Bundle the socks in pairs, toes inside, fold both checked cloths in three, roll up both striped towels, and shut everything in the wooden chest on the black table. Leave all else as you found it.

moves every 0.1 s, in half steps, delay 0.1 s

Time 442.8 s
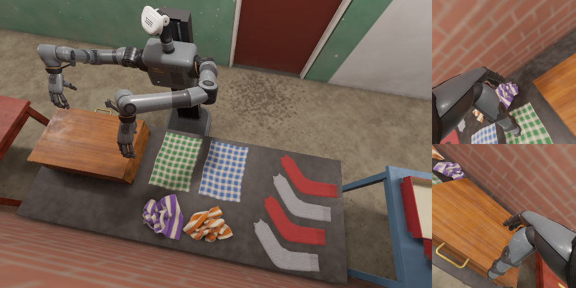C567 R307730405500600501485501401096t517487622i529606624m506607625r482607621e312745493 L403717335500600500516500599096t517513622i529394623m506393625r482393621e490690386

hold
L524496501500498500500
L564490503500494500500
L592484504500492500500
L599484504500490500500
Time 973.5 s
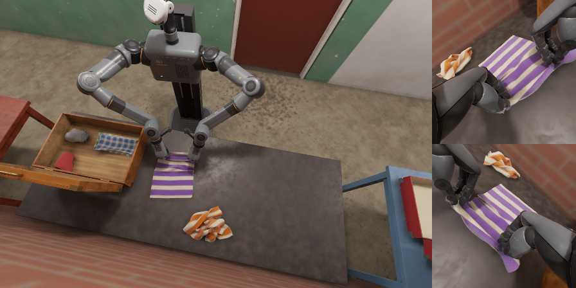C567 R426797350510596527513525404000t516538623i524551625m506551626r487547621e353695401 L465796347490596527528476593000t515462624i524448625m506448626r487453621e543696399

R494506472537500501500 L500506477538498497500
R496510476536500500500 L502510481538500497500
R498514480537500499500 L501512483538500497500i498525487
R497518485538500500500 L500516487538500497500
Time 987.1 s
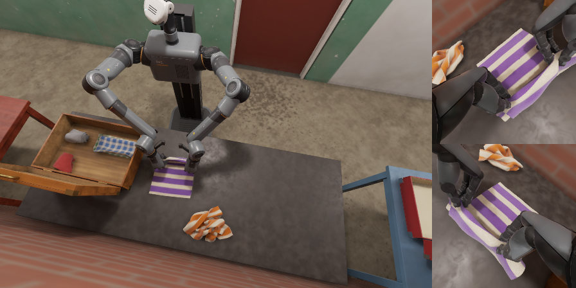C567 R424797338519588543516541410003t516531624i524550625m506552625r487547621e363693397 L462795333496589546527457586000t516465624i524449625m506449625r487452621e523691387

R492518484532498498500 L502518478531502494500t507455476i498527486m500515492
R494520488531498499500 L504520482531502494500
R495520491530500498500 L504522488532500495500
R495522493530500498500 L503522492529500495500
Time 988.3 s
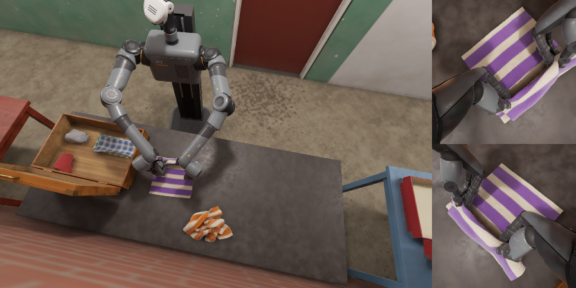C567 R424801335522570568518566427003t516531624i524549625m506551625r487547621e372712393 L462800330499571571526432568000t516465624i524449625m506450626r487452621e510708382

R496504489 L502504488
R496506486 L501506486
R496506486 L500506487
R496504492 L500504490m500515491
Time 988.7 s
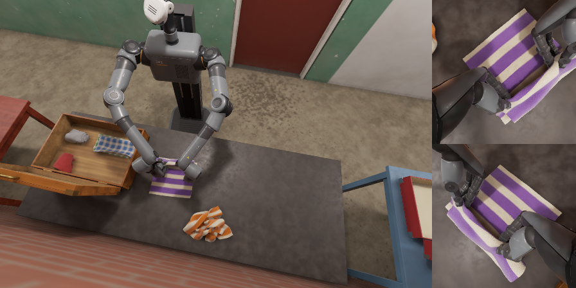C567 R424802332522570568518566427003t516531624i524549625m506551625r487547621e375714392 L461801327499571571525432568000t516465624i524449625m506449626r487452621e506711382

R497502498
hold
hold
hold
Lt507455475
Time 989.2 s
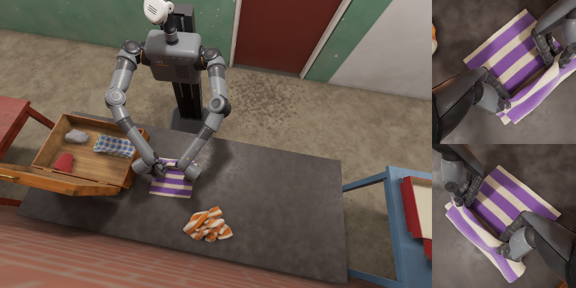C567 R424802332522570568518566427003t516531624i524549625m506551625r487547621e376715392 L461801326499571571525432568000t516465624i524449625m506450626r487452621e506712382

R497498500t505539482i498479489m500489494r500503501 L503498500t506460479i498522488m500511493r500497501
R497496500t503519493i500498497m500504498r499509501 L503494500t503481492i500504497m500496498r499491501
R498494499t501494499i502520501m500520500r498526501 L503492500t501509499i502482500m500476501r498475501
R498492499t500484500i502524500m500524500r497530501 L501492498t500521500i502477500m500476499r498473500
R500490497t500479501i502521499m500521500r498521499 L500492497t500525500i502479499m500479499e490492497
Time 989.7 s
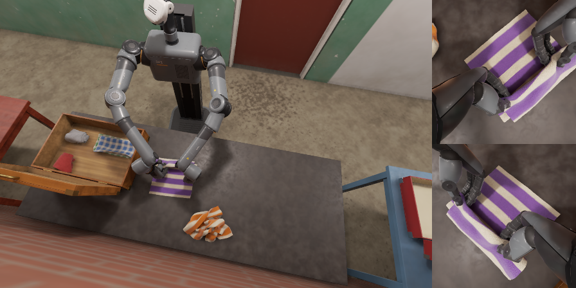C567 R423801332522570568518566427022t517528623i525565625m506568625r485569622e376714392 L462799326499571571525432568020t517470623i525436625m506431626r486432622e506711382

R499488494t500485501i502516499 L498490496t500517500i501485499r499490499e490494497
R498488493t500495500i501507499m500504499 L499488494t500505500i501494500m500496500
R499488494i500502500 L499488494i500498500
R501488496t500501500m500499500 L499488492m500501500
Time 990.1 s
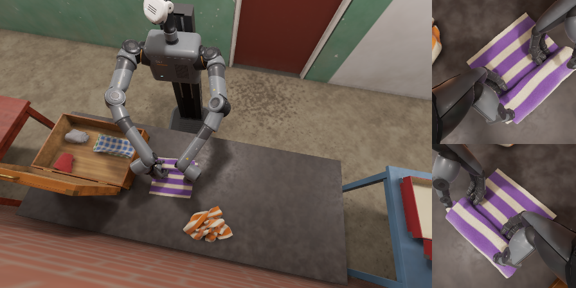C567 R423798330522570568518566427048t517515623i526579624m506578624r485578621e376713392 L461797325499571571525432568048t517486624i526422625m506421625r485422621e505710381

R499488494 L498488493t500499500
R499486494496500505500 L498486496497504500500
R501482496488500511500e490464500 L500482497488510503500
R500480500483498515500e486450499 L500478500482514503500
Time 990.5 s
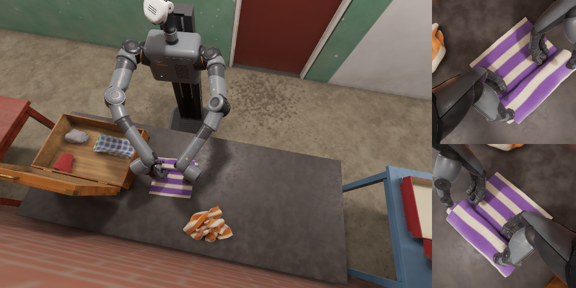C567 R423796329519573566515564425047t517515624i526578624m506578624r485578621e376710392 L461794323501573568528434570046t517485624i526422625m506422624r485422621e506708381

R502478501482498516500 L499478502479514504500
R503480502483500515500 L499480502479514504500
R502482501483500515500 L499480502479516504500
R501482506479500514500 L501482506478512503500
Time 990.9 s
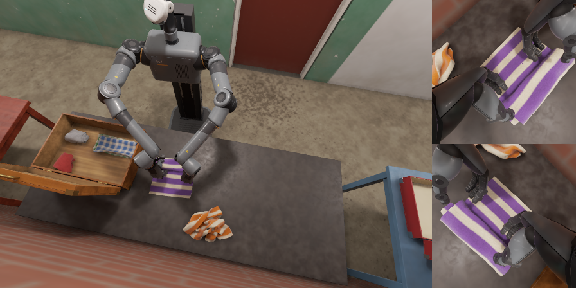C567 R423792329510583555509555417047t517515624i526578624m506578624r485578621e374699393 L461790323506583555538447576046t517485624i526422625m506422624r485422621e513700383

R503484518473500509500 L503484518473506502500e542444521
R505484529469500506500 L508484529471500505500e544436525
R504484534468500505500e495422522 L507484533469500506500
R504486534469500504500e498432522 L507488533469500504500e543454529
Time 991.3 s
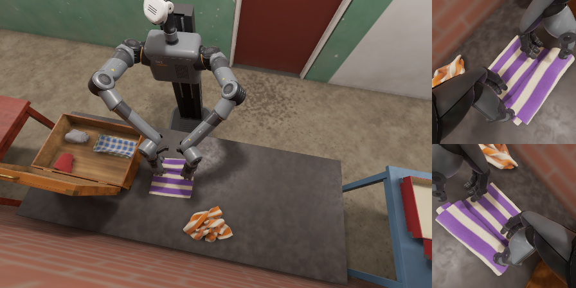C567 R423788333504593536507535407047t517515624i526578624m506578624r485578621e371684396 L462787327505593536541465584046t517485624i526422625m506422624r485422621e522688388

R504488534472500503500e482460519 L507490533471500505500e550476530
R504492531472500503500e464488517 L505494535472500506500e558496530
R505498529472500503500e453516511 L504498534473500504500
R505502529473502502500e453528508 L505504532473500504500
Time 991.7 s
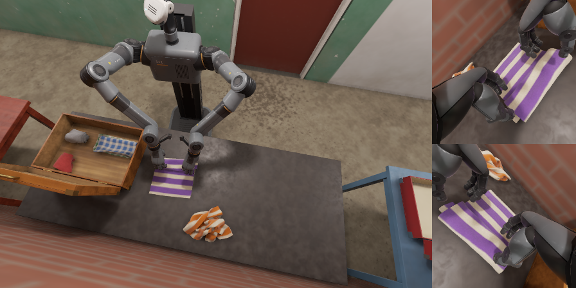C567 R424787339501599515506515401047t517515624i526578624m506578624r485578621e364680400 L463786334502599515541485590046t517485624i526422625m506422624r485422621e534685394

R506502528473502502500e462528506 L506506531473500504500
R506502528475500503500 L509506530475500503500
R504502527475500503500 L509504530475500503500
R502502520479502501500 L505504522479500504500
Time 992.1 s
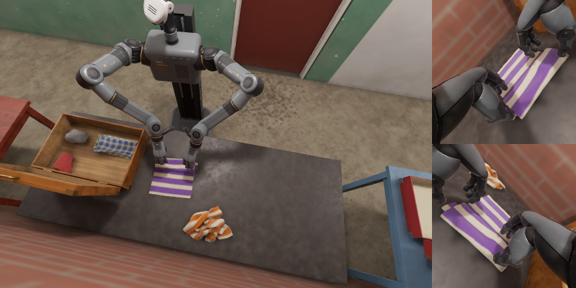C567 R425787345499600496506496400047t517515624i526578624m506578624r485578621e358685401 L464786341500600496542504591046t517485624i526422625m506422624r485422621e545694400

R500502510 L504502508
R499502502497500500500 L503502500
hold
hold
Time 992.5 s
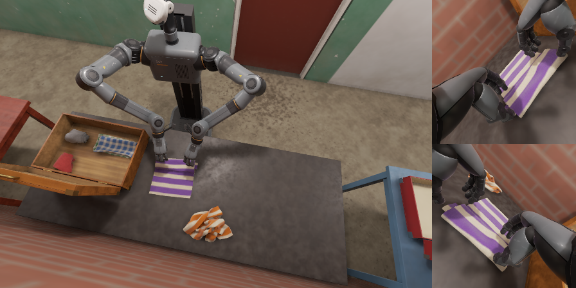C567 R426788346499600491506491401047t517515624i526578624m506578624r485578621e357687401 L464787342499600491542508590046t517485624i526422625m506422624r485422621e547696402

hold
R503516500497504500500r500499500 L502514501495502503500t500499500r500501500
R505532497493508499500t500505500i500498500m500499500 L503528502489504507500t500495500i500502500m500501500
R507540498493510499500t500501500i500499500 L506536502488506508500t500499500i500500501m500500501
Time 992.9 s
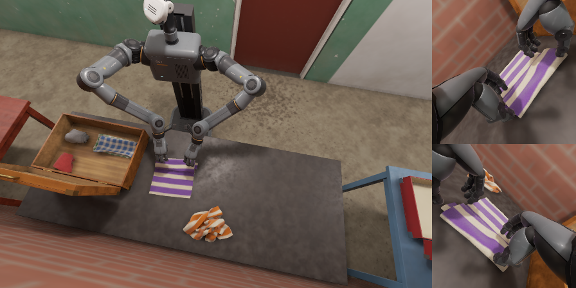C567 R426791346499599489503489401046t517516624i526578624m506578624r485578621e358691399 L464789342496599488543513589045t517484624i526422625m506422624r485422621e548700403

R508538496493510499500t500505500i500498500e514536486 L506538502487506510500i500501500m500501500
R507538498491508498500t500499500i500500501e516534487 L503538505487508510500
R504534498492508497500i500500501 L503534505488506508500
R503522500i500501500 L503520502493504505500
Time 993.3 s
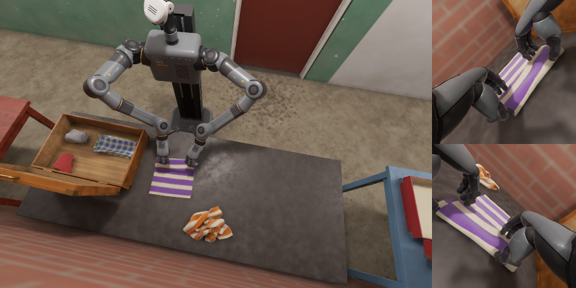C567 R427799345500599484496484401043t517518624i526577625m506577624r485577621e361699397 L465797342489597479546524586044t517483624i526423625m506423625r485423621e552710406

R501508498497502500500i500500499
hold
R499500502500500500500 L499500502
hold
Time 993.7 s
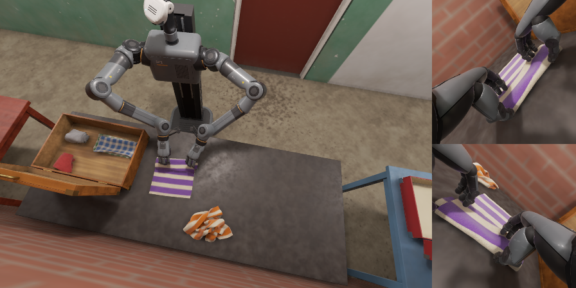C567 R427800345499598483495483402044t517517624i526577624m506577624r485577621e361700396 L465798342488597478547525585044t517483624i526423625m506423625r485423621e552711406

R500506500 L500508500
R500514500 L500514500
R500518500 L500518500
R500518500 L500516500e497510498
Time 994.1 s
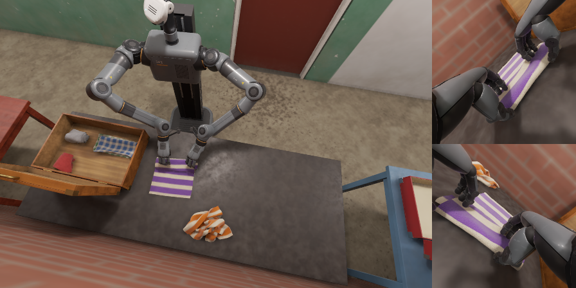C567 R427802345499598483496483402044t517517624i526577624m506577624r485577621e362702396 L465801342488597478547525585044t517483624i526423625m506423625r485423621e552713406

R500518500 L500516500e495510496
R500516500 L499518502e495510496
R500516500 L500518500e495510496
R502518501 L500516500
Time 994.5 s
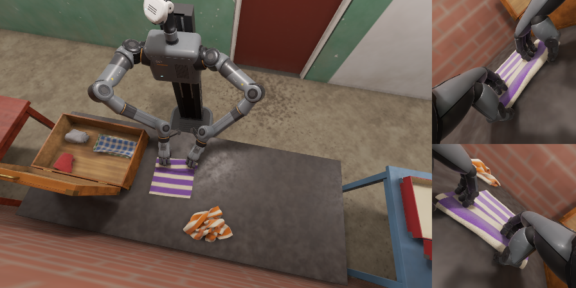C567 R427806345499598483496483402044t517517624i526577624m506577624r485577621e363705396 L465804342488597478547525585044t517483624i526424625m506423624r485423621e551715405

L500510500
Ri500500501
hold
Li500499500
Rt500503500i500497500m500498500r500497500 Lt501498500i500502500m500502500r500503500
R500508497t500505500i499494499m500495500r500495500 L500508497496500502500t501495500i500505500m500505500r500505500
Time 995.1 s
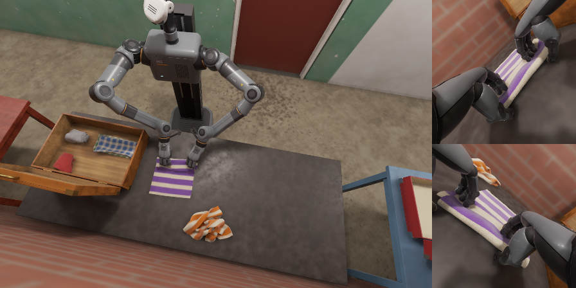C567 R428807345499598482496482402044t517517624i526577625m506577624r485577621e363706395 L465805342488597478547525585043t516483624i526423625m506423624r485423621e550716405

R499508494 L498508496495500503500
R498506493t500504500i499494500m500496500r500495500 L499508494495500503500i500505500m500505500r500505500
R499506494t500504500m500496500r500495500 L498508493t500496500i500505500m500505500r500505500
R499508494t500504500i500495500m500496500r500495500 L498508493t500496500i500505500m500505500r500505500
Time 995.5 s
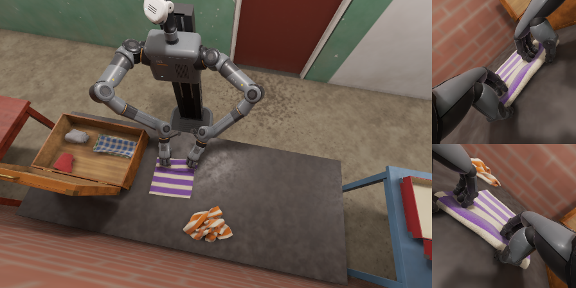C567 R428807344499598482496482402035t517522624i526572625m506573624r485572621e363706395 L465805342486596475547528584034t517479623i526428625m506428624r485428621e551718406

R498508493t500504500i499494500m500496501r500495500 L496508492499498502500i500505500m500505500r500505500
R499508492t500504500i499494500m500496501r500495500 L496506492t500496500i500505500m500505500r500505500
R498508493t500504500i499494500m500496501r500495500 L498506493t500496500i500505500m500505500r500505500
R498508493t500505500i499494500m500495500r500496500 L498506493t500496500i500505500m500505500r500505500
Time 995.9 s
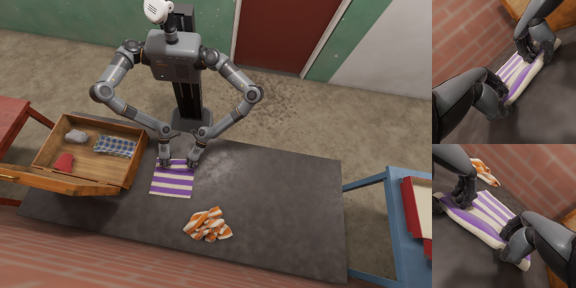C567 R428806342499598482496482402026t517525624i525567625m506568624r486566621e363706395 L464805340486596474546529584024t517475623i525434625m506434624r486434621e550719405

R498508493t500505500i499493500m500495500r500495500e504498498 L498506493t500496500i500505500m500505500r500505500
R498510493t500506500i499493500m500495500r500495500e505496497 L496506492t500496500i500505500m500505500r500505500
R498510493t500507499i499492499m500495500r500496500 L498504493t500495500i499505500m500505500r501506500
R497510495t500507499i499492499m500495500r500495500 L498506493t500495500i499505500m500505500r501506500
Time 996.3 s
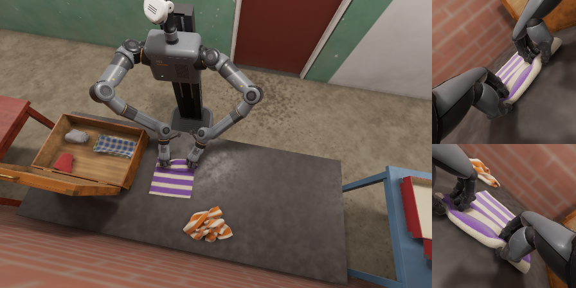C567 R428806341499598482496482402017t517529624i525561626m506563625r486560621e364705395 L463805339486595474546530584016t517472624i525439625m506439624r486440621e550719405

R497512498t500507499i499492499m500495500r500496500 Lt500494500i499506500m500505500r501506500
Rt500505500i500497499m500495500r500496500 L501506496t500493500i499507500m500505500r501506499
R497512500t500501500m500495500r500495500 Lt500497499i499507499m500506499r501506499
Rt500503499i500495498m500499499r501494500 Li499508499m500504499r501506500
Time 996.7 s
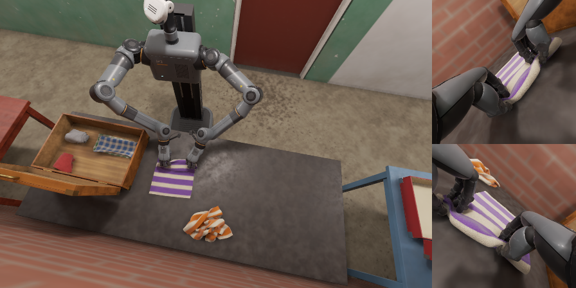C567 R428806340499598482496482402010t517532624i524558626m506559625r487556621e364705395 L463804339486595474546530584011t517471625i524443626m506442625r487447621e549719404

Rt502519494i499486496m500494497 Lt502478493i499513495m500506497
Rt504534485i498478491m500491495 Lt504463486i498520491m500510495r500503500
Rt506543477i498473487m500487494 Lt506453476i498526486m500513493
Lt506456477
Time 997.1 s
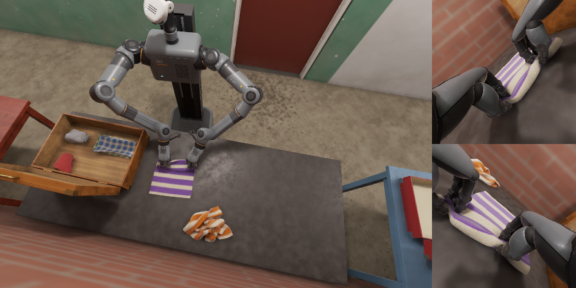C567 R428806340499598482496482402006t516535623i524556625m506558624r487552622e364705395 L463804338486595474546530584006t517467624i524445626m506444625r487451622e549719404

Rt507539479r500497499 Lm500513493
Ri498474487 Lr500502499
Ri498473487m500487494 Lt506457477i498528486m500514493
Rt507539479r500497499
Rm500486494
Ri498472486r500496499 Lm500515493
hold
Rt507540478
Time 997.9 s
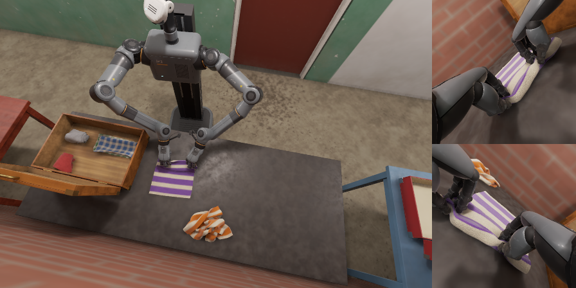C567 R428806340500598482496482402003t516537623i524554626m506557625r487551622e364705395 L463804339485595474545530584004t517465624i524445626m506444625r487451622e549719404

Rm500486493
Ri498472486 Li498529486
L503510500
R500506528 L507506526
R506496566 L513498564t506457477
R510492584e491494505 L515496581e531486532
R509494579e497494500 L515496578e524488527
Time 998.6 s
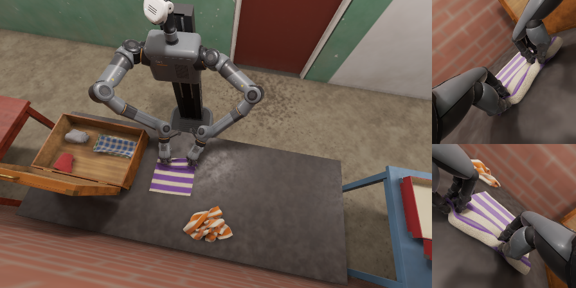C567 R429805349500598482496482402003t515537623i524554626m506557625r487550621e362704396 L464803347486595474545530584004t517465624i524445626m506444625r487451621e554718409

R507496559e500496500 L511496560e520490523
R504496537r500498500e500498500 L509498537e513492516
R500492516508500499500 L505494517508502496500i498530485
R496486502517500498500 L502488501518500497500
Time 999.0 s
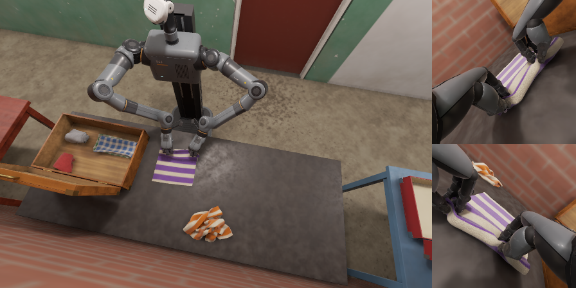C567 R430804360500599483496483402003t515537623i524554626m506557625r487549621e362703396 L466802358486596474546529584004t517465624i524444626m506444625r487452621e556715412

R493482492520500498500 L499482492522500497500
R493482487521500499500m500486494 L500482484524500496500
R495482481522500497500 L499480479524500496500
R495482478522500497500e498464506 L499482476524500496500
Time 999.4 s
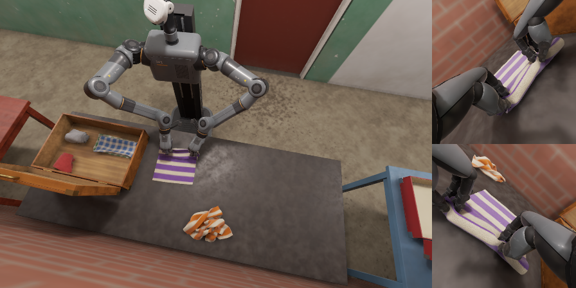C567 R429800359501600498495498400002t515537623i524554626m506557625r487548622e359697398 L466799356488599490546514588004t517465624i524445626m506445625r487452621e554707409

R491482475522500497500i498472486m500486493e501464506 L497484472524500496500
R491484473521500496500t508541478e505468504 L496486469524500496500m500514493
R491488467520500498500 L496488466524500496500
R490490464521498499500i498472486 L496490463522500495500t507456476
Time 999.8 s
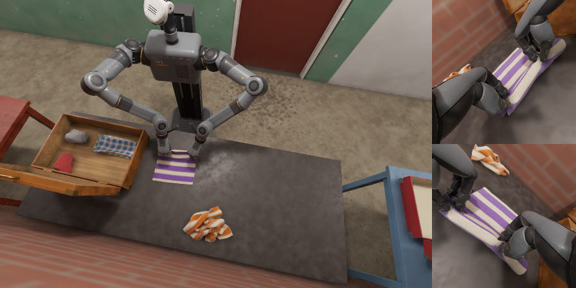C567 R428797354504599514495514401002t515536623i524553626m506556625r487548621e360690398 L465796351490599508546497589003t517465624i524445626m506446625r487452621e547697402

R492492465522498497500 L498492460523500493500
R490494464521500496500t508542477m500486493 L498494458523500493500e424438460
R490496464520500498500 L498494458522500495500e419448464
R492498465520500498500 L498498460521500493500e430468470
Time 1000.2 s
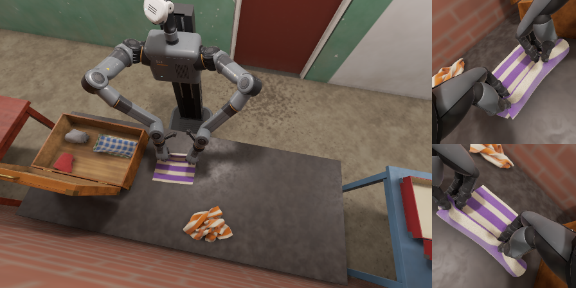C567 R427796347506595529496529404002t515536624i524553626m506556625r487548621e364688397 L464794343493596525546481587003t517465624i524445626m506446625r487452621e532685394

R492500465520500498500 L498500460521500493500e449496475
R492504465521500499500 L496504463522500495500e469530475
R493506467521500499500i498472485 L496510466524502496500e479546478
R494508469522498497500 L498512468525502494500
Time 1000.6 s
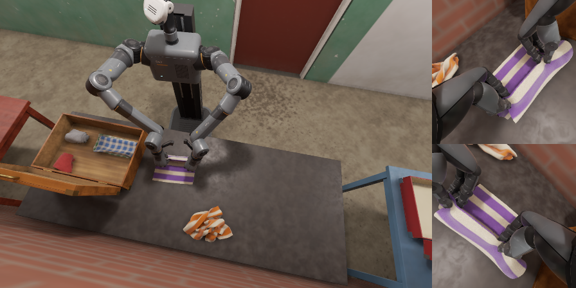C567 R426796340508590543496543410002t515536624i524553626m506556625r487548621e369693395 L463794335495591540545466583003t516466624i524446626m506446624r487452621e524689389

R492510471521498496500 L498512470525502494500
R493514474521500496500i498472486 L498514473524500496500
R495516478522500497500 L499518476524500496500
R495518481521500499500 L501520480525500494500m500513494
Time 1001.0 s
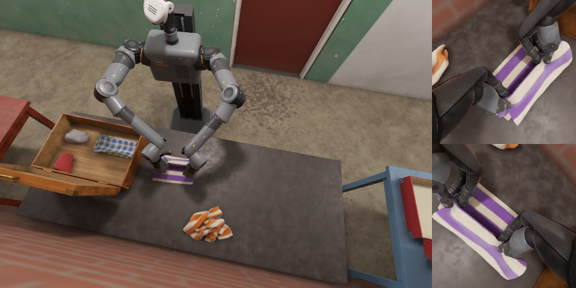C567 R425798335511582556498557418002t515536624i524553626m506555625r487547621e374703392 L462796329497583556544451575003t516466624i524446626m506447624r487452621e517701384

R496518486521498499500 L501522486525502494500
R495520491521498496500 L502522491524502496500i498529486
R495516496517500498500 L502518497518500497500
R496508499508500499500
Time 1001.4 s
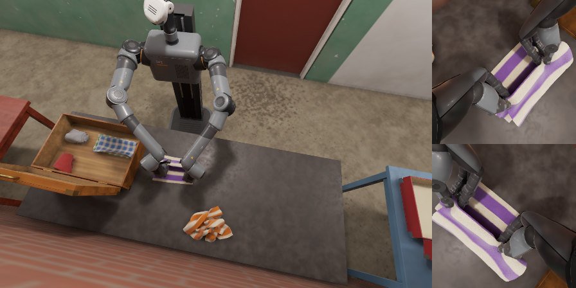C567 R425801332512572568499569428002t515536624i524552625m506555624r487547621e382714391 L461800327499572569544438565003t516466624i524447626m506447624r487452621e507712382

R497500500 Lt507454475
L506502502m500513493
hold
hold
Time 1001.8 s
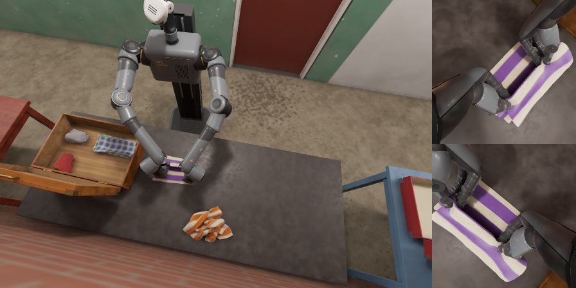C567 R425802332512571570500570429002t515536624i524552625m506555624r487547621e383715391 L461800327499571571543437564002t516467624i524448625m506447624r487452621e506712382

R497498498t507539480i498477489m500490495r500503500 L504500498t506458479i498523488m500510495r500497501
R497494498t504517492i500498498m500503498r499512501 L504496498t503480492i500505497m500496499r499491501
R497492498t502490499i502518500m500518500r498523502 L506494499t501508499i502482501m500483500r498474501
R497490498t502479500i502524499m500522500r498523500 L506496499t500520500i502481499m500478500r498473500
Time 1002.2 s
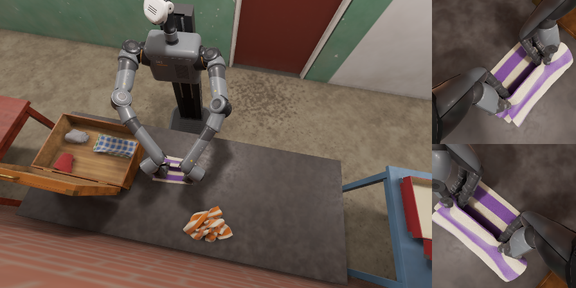C567 R425801332512571570499570429004t515537623i524555626m506558624r487554622e383714391 L461799327499571571543437564005t516466624i524444626m506444624r487447622e506712382

R498490496t502475501i502523498m500520500 L502494497t500523500i502477498m500479500
R499488494t500483500m500510500r499509498 L499490494t500516500m500487500r499491499
R499488494t500495500i500505500m500502500r499507499 L498488493t500505499i501493499m500495500
R499486494i500499500 L499488494t500499500m500500501
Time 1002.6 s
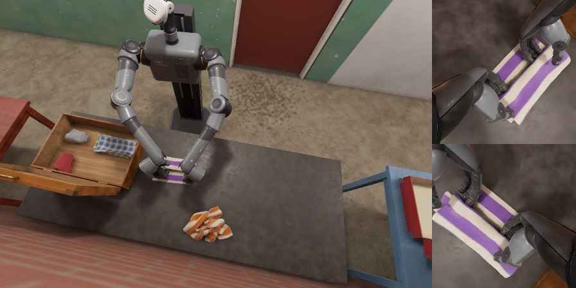C567 R424799331512571570499570429049t517514623i527580624m506580624r485574621e383713391 L462798325500571571543436564049t517486624i527421624m506421624r485423621e506712382

R501488493 L499488494i500502500m500501500
R499486492497500500500 L501486493498500499500
R499480494488498503500e476464501 L498480496487504497500
R498472499476496504500e456440501 L497472498475508496500e535440505
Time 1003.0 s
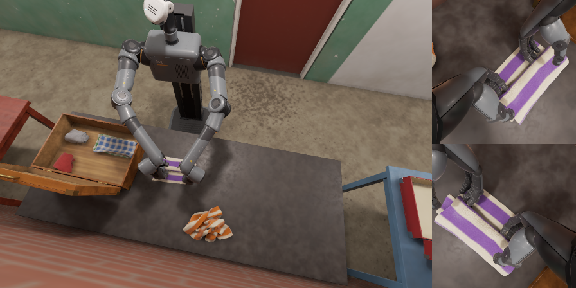C567 R424796329512572568499569428047t517515624i526578624m506578624r485578621e382710391 L462795324500572570543437565046t517485624i526422624m506422624r485422621e507709382

R500468503471496505500e451432507 L498468503469510494500e537430509
R501470506469496504500e456436511 L498470506468508495500e536430513
R502478514469498504500e460436515 L502478514468504498500
R504484524469500504500e469434516 L507484523470502502500
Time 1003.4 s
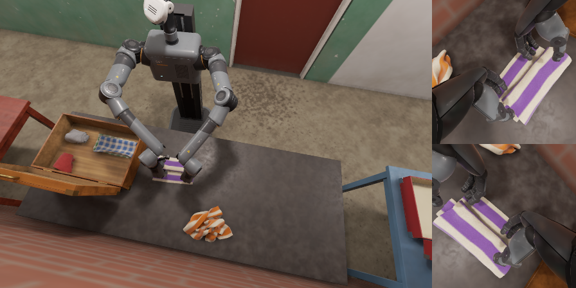C567 R424790329507585552500552415047t517515624i526578624m506578624r485579621e373696393 L461789324507585551545451575046t517484624i526422624m506422624r485422621e515694384

R505486532469500504500 L508488532471500505500
R505486535471500505500 L508488535469500506500
R507488533471500505500 L508488535471500505500e532448530
R505488532472500503500 L505490535472500503500e542472528
